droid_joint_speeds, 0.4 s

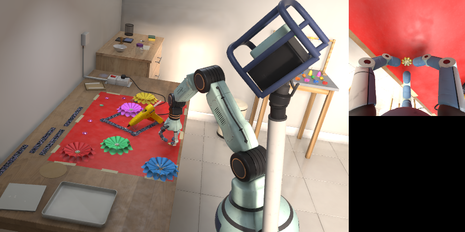R joints 54 39 91 13 43 -3, 300 -450 763, 1 -1 -100, 51 -86 1, 30, tips 0 -23 133, 20 11 133, -20 11 133. Torso joints 158. Base. Camera 222 1124 1722, 4 -89 -45, -99 -11 13

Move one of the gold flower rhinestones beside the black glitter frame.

[-0.01, 0.02, 0.00, 0.01, -0.03, 0.00, 0.79, 0.000, 0.000, 0.000, 0.000, 0.000, 0.000, 0.000, 0.000, 0.000, 0.000, 0.000, 0.000, 0.000]
